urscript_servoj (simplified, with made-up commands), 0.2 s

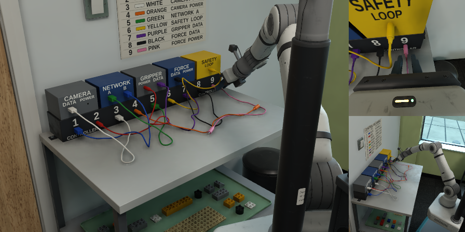R joints 15 37 87 62 30 -86, 788 -96 41, 68 27 -69, 38 -93 1, 22. Torso joints 287. Camera -541 491 574, 87 -26 -42, -29 -96 -2
servoj([0.2659, 0.6484, 1.5246, 1.0791, 0.5228, -1.5038])
rq_move(203)
set_torso([0.287])

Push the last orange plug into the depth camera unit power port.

servoj([0.3030, 0.5637, 1.6502, 1.1198, 0.4941, -1.5441])
